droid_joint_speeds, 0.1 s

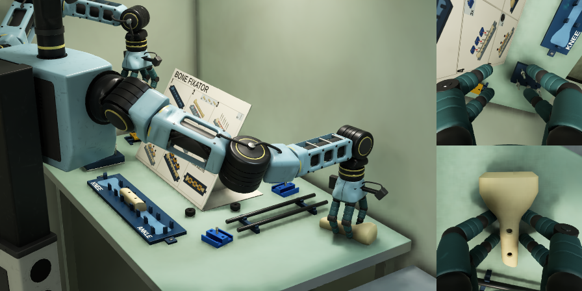R joints 29 65 -22 67 -114 89 -15, 447 -570 19, 0 0 -100, -100 -6 0, 28, tips 19 -22 131, 19 22 131, -19 21 131, -19 -21 131. L joints 125 37 -114 110 -65 80 -115, 422 118 221, 0 0 -100, -100 -1 0, 42, tips 19 29 131, 19 -29 131, -19 -29 131, -19 28 131. Torso joints 726. Base. Camera -822 -1246 795, 71 60 -37, 65 -76 0

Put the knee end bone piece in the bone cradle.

[0.04, 0.01, 0.00, 0.01, 0.00, 0.04, 0.00, 0.91, 0.000, 0.021, -0.008, 0.000, -0.034, -0.017, 0.000, -0.030, -0.013, 0.000, 0.030, -0.014, 0.00, 0.00, 0.00, 0.00, 0.00, 0.00, 0.00, 0.63, 0.000, 0.000, 0.000, 0.000, 0.000, 0.000, 0.000, 0.000, 0.000, 0.000, 0.000, 0.000, 0.000, 0.000, 0.000, 0.00]
